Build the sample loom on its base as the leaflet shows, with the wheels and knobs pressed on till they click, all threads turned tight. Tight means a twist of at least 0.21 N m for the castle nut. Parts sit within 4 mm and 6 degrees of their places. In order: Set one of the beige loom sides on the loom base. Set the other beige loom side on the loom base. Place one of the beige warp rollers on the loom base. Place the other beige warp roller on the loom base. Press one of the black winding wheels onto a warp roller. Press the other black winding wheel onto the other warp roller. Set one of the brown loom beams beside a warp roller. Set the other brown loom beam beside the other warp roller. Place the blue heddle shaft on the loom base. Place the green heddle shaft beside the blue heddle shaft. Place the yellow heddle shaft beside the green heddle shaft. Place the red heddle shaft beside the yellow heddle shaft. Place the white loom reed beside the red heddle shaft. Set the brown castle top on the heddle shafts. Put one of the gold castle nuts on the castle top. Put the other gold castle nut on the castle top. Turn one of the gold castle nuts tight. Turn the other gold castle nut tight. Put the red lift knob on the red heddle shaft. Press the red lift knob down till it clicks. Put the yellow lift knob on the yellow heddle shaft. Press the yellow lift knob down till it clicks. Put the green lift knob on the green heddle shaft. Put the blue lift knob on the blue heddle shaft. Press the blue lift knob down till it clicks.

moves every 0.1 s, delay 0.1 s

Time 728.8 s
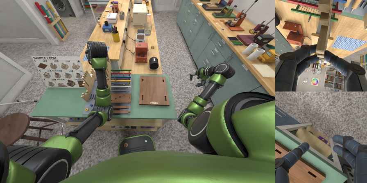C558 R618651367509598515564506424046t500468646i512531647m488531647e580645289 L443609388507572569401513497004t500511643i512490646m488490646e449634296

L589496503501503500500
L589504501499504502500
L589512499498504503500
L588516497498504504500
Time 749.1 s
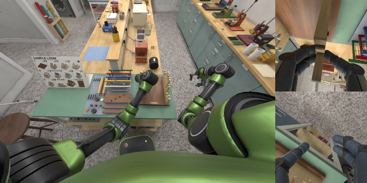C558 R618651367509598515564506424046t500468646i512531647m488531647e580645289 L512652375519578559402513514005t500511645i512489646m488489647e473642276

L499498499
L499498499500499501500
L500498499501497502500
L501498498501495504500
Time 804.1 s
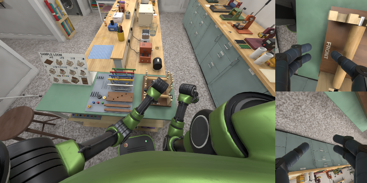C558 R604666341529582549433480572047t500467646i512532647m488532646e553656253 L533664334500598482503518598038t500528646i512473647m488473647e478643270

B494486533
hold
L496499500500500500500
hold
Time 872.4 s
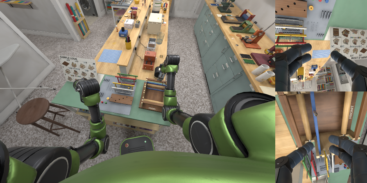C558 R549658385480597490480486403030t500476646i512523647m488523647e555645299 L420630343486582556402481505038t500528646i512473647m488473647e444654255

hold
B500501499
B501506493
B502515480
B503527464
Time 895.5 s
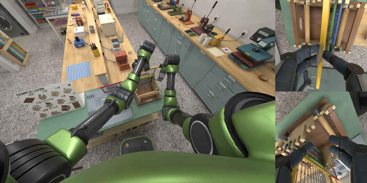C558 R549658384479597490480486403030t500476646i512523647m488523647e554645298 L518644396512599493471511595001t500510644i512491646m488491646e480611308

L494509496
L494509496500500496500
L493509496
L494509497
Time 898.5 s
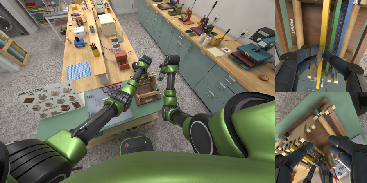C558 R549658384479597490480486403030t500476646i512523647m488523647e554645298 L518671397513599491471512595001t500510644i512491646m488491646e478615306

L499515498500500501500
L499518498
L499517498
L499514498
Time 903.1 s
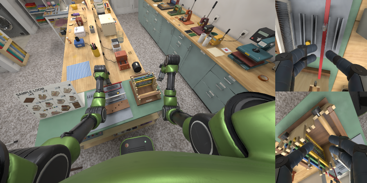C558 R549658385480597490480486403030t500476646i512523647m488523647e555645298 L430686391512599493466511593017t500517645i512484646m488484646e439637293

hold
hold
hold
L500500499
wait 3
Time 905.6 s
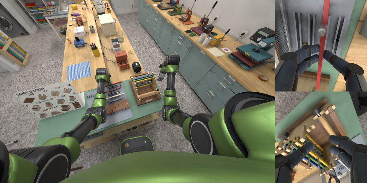C558 R549658385480597490480486403030t500476646i512523647m488523647e555645298 L431694391511599494466510593002t500510644i512491646m488491646e439637292

Lm500525487
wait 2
L500485498
L503470498
L511451494499502499500
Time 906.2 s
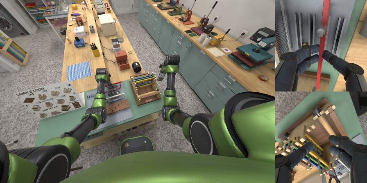C558 R549658385480597490480486403030t500476646i512523647m488523647e555645298 L431692391512599494466510593001t500509644i512491646m488491646e439637292

L522439490497503499500
L535431484496505499500
L545428481496505499500
L554429478497505499500t500472483i500523487
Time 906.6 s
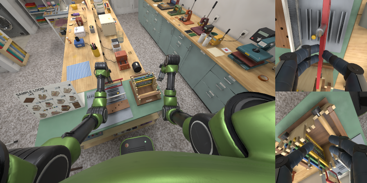C558 R549658384480597490480486403030t500476646i512523647m488523647e555645298 L437674389512599491469512594001t500509644i512491646m488491646e441637292

L560431477498504500500
L566436478499503500500
L571442481500503500500
L578452487502502499500
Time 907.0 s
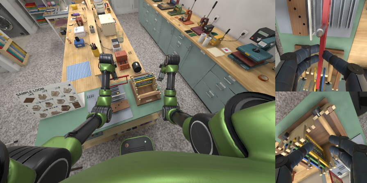C558 R549658385480597490480485403030t500476646i512523647m488523647e555645298 L453656383512599489472513595001t500509644i512491646m488491646e447636294

L584462494503501499500
L588472502503499498500
L590480508503499499500
L590487514503498499500
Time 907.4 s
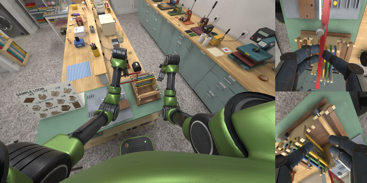C558 R549658385480597490480486403030t500476646i512523647m488523647e555645299 L480643381512599492473511596001t500509644i512491646m488491646e458632297

L589492518
L584495521501498500500
L575498520500498500500
L556504516499498501500
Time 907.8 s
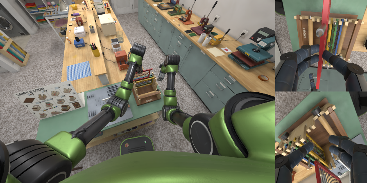C558 R549658385480597490480486403030t500476646i512523647m488523647e554645298 L504641386513599494472510596001t500509644i512491646m488491646e472623302

L536510511
L518511506
hold
hold
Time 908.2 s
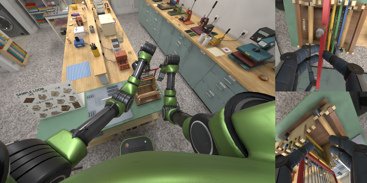C558 R549658384479597490480486403030t500476646i512523647m488523647e554645298 L519643391511599493470511595001t500509644i512491646m488491646e480614305

hold
hold
hold
L497500496500500495500
L494502494500500491500
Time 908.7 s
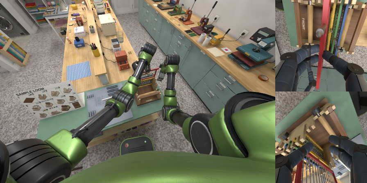C558 R549658384479597490480486403030t500476646i512523647m488523647e554645298 L519644392512599493470510595001t500509644i512491646m488491646e480614305

L493505493500500491500
L494508495500500493500
L494509496
L493509496
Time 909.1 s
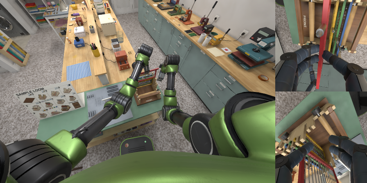C558 R549658384479597490480485403030t500476646i512523647m488523647e554645298 L518645390519598493471513595001t500509644i512491646m488491646e477618304

L494509497
L496509497t500473483i500524486
L499509499500500501500
L501511499499500502500
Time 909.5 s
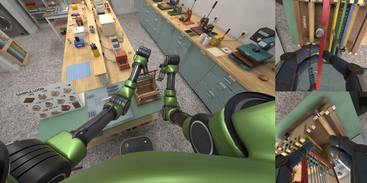C558 R549658385479597490480486403030t500476646i512523647m488523647e554645298 L517648390521598493471513595001t500509644i512491646m488491646e475620303

L503513500499500504500
L505517500499500505500
L506522501499500505500
L506528502498500505500
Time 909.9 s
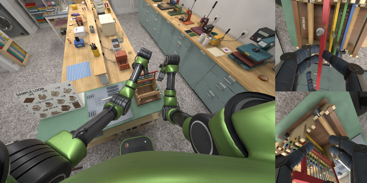C558 R549658385479597490480486403030t500476646i512523647m488523647e554645298 L518653390518598492471513595001t500510644i512491646m488491646e477620303

L504534503499500504500
L501538503
L499536502
L498530501
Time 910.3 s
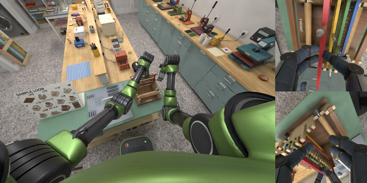C558 R549658385479597490480486403030t500476646i512523647m488523647e554645298 L519662391513599490470514595001t500510644i512491646m488491646e478618303

L499520499
hold
L499504498
hold
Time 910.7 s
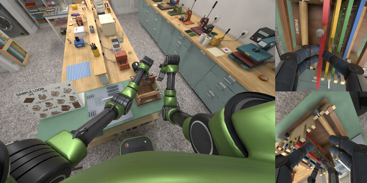C558 R549658384479597490480486403030t500476646i512523647m488523647e554645298 L519670392513599490470513595001t500510644i512491646m488491646e478619303

Lt500473484m500525486
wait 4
L498498498
hold
hold
hold
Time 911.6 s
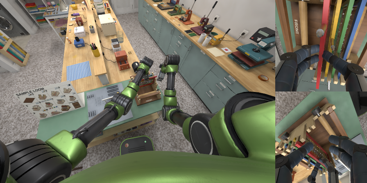C558 R549658384479597490480486403030t500476646i512523647m488523647e554645298 L519671392513599490470513595001t500510644i512491646m488491646e478619303

L499499498500499500500
L499500499
L499505498
L499510498
L499515498
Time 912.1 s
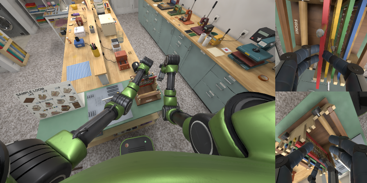C558 R549658384479597490480486403030t500476646i512523647m488523647e554645298 L519671392513599490470513594001t500510644i512491646m488491646e478619303

L499517498
L499516499
L499514499
hold
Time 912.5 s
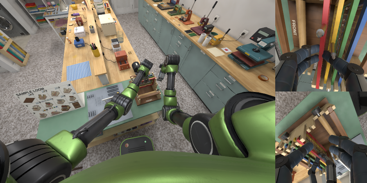C558 R549658384479597490480486403030t500476646i512523647m488523647e554645298 L519677392513599490470513594001t500510644i512491646m488491646e478619303

hold
Lt500474485i500525485
hold
hold
Lt500486494i500513494m500513494
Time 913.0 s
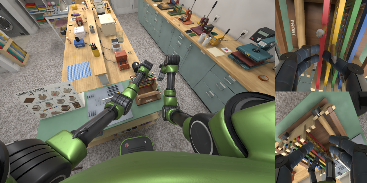C558 R549658385479597490480486403030t500476646i512523647m488523647e554645299 L519678392513599491470513594001t500510644i512491646m488491646e478619303

Lt500499500i500500501m500501500
Lt500502500i500499500m500499500
Lt500503500i500498500m500498500
hold
hold
Lt500503501
Lt500504501
hold
Lt500505502
hold
Lt500505502
Lt500506502
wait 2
R511495497501505498500 L500486498t500509502i500498500m500498500
R524490495503510496500 L499472496501501499500t500510502
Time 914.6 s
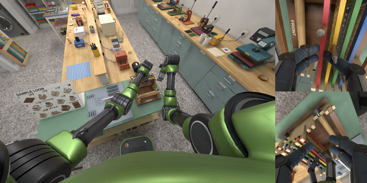C558 R549658385479597490480486403030t500476646i512523647m488523647e554645299 L519678392513599490470513594006t500511643i512488646m488488646e478619303

R542484492505518493500 L490456489501503499500
R555479490507523491500 L477450480500505500500t500501500i500498500m500497500
R565475487509528489500 L456460473t500498500i500497500
R570473486510530488500 L437479469498503502500t500497500
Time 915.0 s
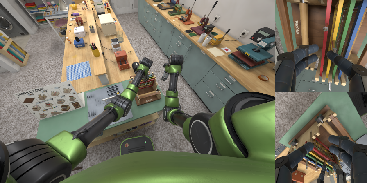C559 R557656383483598495469489406030t500476646i512523647m488523647e556646296 L518670390513599491471513595017t500520645i512487646m488486646e476622300

R570473486510530488500 L423499468497501503500
R567475487510528489500 L418513469497500503500m500499500
R558479489509524490500 L417522469497499504500
R546483491507520492500 L418527469497498504500
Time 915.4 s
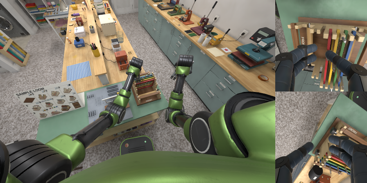C558 R581647380496599510438505422030t500476646i512523647m488523647e560647295 L497665381511599489473513595016t500517645i512484646m488484646e466634293

R530488493505513494500 L419529468498497504500
L419531468499497504500
L420533468499497504500
R501498498 L421534468500497504500
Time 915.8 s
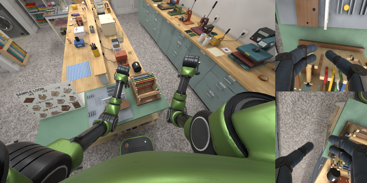C558 R593643378505599516426515434030t500476646i512523647m488523647e562647294 L473673372508599488470514594016t500517645i512484646m488484647e455643282

L427535469501497504500
L435535472
L451534478502498502500
L467531485
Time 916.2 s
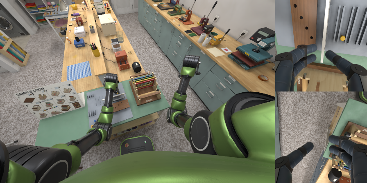C558 R594643378506598517426515434030t500476646i512523647m488523647e563647294 L450684363505599488467513594016t500517645i512484646m488484647e447650270

L482522491502499501500
hold
hold
hold
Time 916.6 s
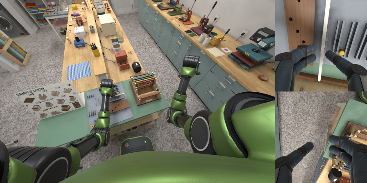C558 R594643378506598517426515434030t500476646i512523647m488523647e562647294 L442692360504599490466511593016t500517645i512484646m488484647e445652264

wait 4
L500500499
hold
L501500500
hold
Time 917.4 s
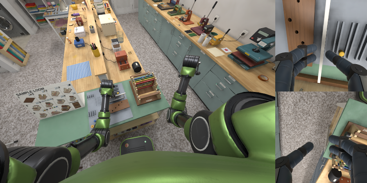C558 R594643378506598517426515434030t500476646i512523647m488523647e562647294 L442692360503599490466510593016t500517645i512484646m488484647e445652264

hold
hold
hold
L499507498
L499514498
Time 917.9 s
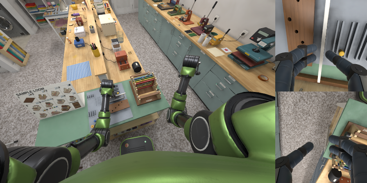C558 R594643378506598517426515434030t500476646i512523647m488523647e562647294 L442692360503599490466510593016t500517645i512484646m488484647e445652264

L499520498
L500520499
L500515499
hold
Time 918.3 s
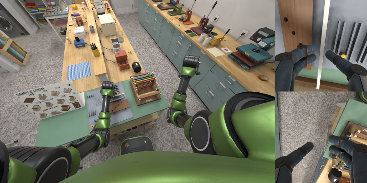C558 R594643378506598517426515434030t500476646i512523647m488523647e562647294 L442698360503599490466511593016t500517645i512484646m488484647e445652263

hold
Lt500496500i500503500m500504500
Li500504500m500505500
Lt500496500m500505500
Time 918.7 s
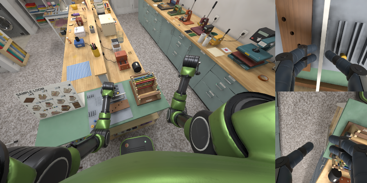C558 R594643378506598517426515434030t500476646i512523647m488523647e562647294 L442699360503599490466510593013t500515645i512485646m488485647e445652263

Lt500496500i500504500m500505500
Lt500496500i500504500m500505500
Lt500495500i500504500m500505500
Lt500501500i500505500m500500499
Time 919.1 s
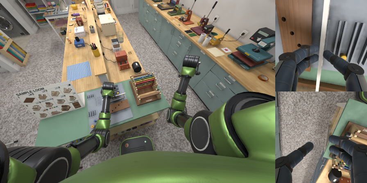C558 R594643378506598517426515434030t500476646i512523647m488523647e562647294 L442699360503599490466510593005t500512646i512489647m488490647e445652263

Lt500488494i500508496m500510495
Lt500477486i500517491m500519490
L499500499t500468479i500523487m500525487
Lt500470481
Lm500525487
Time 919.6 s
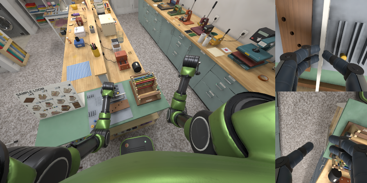C558 R594643378506598517426515434030t500476646i512523647m488523647e562647294 L442700360503599490466510593002t500509644i512491646m488491646e445652263

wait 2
L501485499
L503470500
L513451503499502499500
L524439506499503499500
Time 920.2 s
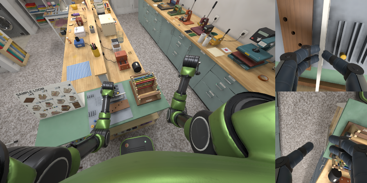C558 R594643378506598517426515434030t500476646i512523647m488523647e562647294 L442698360503599490466511593001t500509644i512491646m488491646e445652263

L538431510498504498500
L549429513499504498500
L559432515t500472483i500523487
L567438517500502499500
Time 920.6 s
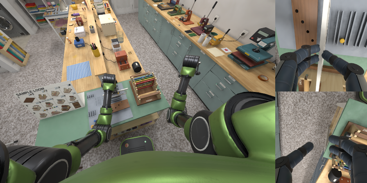C558 R594643378506598517426515434030t500476646i512523647m488523647e563647294 L452678363504599489469512594001t500509644i512491646m488491646e447649271

L574448518
L580460520
L585472521501500500500
L588481522
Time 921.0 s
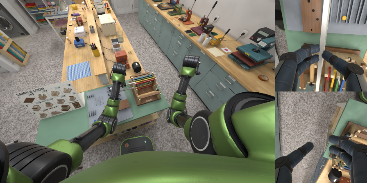C558 R594643378506598517426515434030t500476646i512523647m488523647e562647294 L473661368505599489471512595001t500509644i512491646m488491646e456643283

L590488521
L590491520502500500500
L585494518
L577496516501499500500
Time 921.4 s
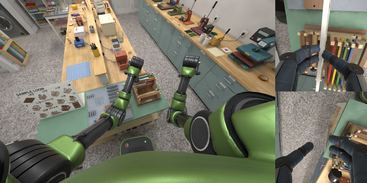C558 R594643378506598517426515434030t500476646i512523647m488523647e562647294 L500656376504599489471511595001t500509644i512491646m488491646e470633292

L558503512
L538509508500499501500
L519510503
hold
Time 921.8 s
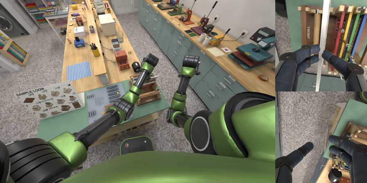C558 R593643378506598517426515434030t500476646i512523647m488523647e562647294 L520657380503599490470511595001t500509644i512491646m488491646e480623297

L502502499
hold
hold
hold
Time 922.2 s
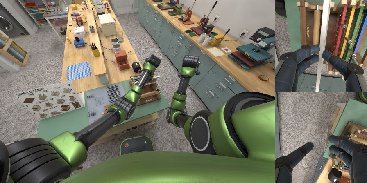C558 R594643378506598517426515434030t500476646i512523647m488523647e562647294 L523659381503599490469511595001t500509644i512491646m488491646e482622298

L497500497500500494500
L496502495500500489500
L495505495500499489500
L496508496500500492500
